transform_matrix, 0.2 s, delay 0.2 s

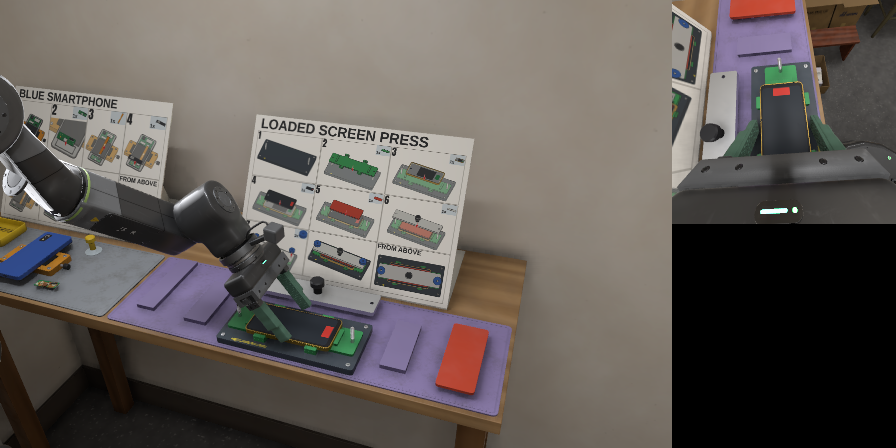R 529 -211 41, 15 -57 -81, -97 -25 0, 74. Base. Camera -33 -709 677, 69 50 -52, 57 -82 -3
matrix: 0.204 -0.968 0.146 0.529 -0.781 -0.251 -0.573 -0.211 0.591 0.003 -0.807 0.041; gripper: 0.074
base: 0.000 0.000 0.000

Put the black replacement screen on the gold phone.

matrix: 0.203 -0.968 0.147 0.529 -0.780 -0.251 -0.573 -0.212 0.591 0.002 -0.807 0.048; gripper: 0.034
